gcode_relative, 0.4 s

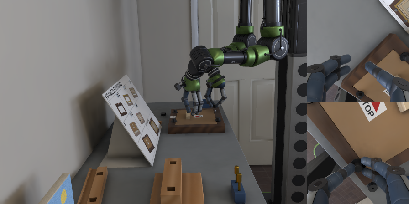R 277 47 72, 6 -3 -100, 86 -50 7, 11, tips 0 -13 144, 12 14 147, -12 15 147. L 404 309 118, 0 1 -100, 57 -82 -1, 25, tips 0 22 145, 12 -21 146, -12 -21 146. Base. Camera 447 1552 476, 9 -97 -24, -100 -8 -6

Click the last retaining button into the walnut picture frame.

T1 G91 G1 X0.0 Y0.0 Z0.0 A0.0 B0.0 C0.0 S0.0
T2 G91 G1 X-23.1 Y82.6 Z2.4 A-1.1 B-0.2 C10.4 S25.3
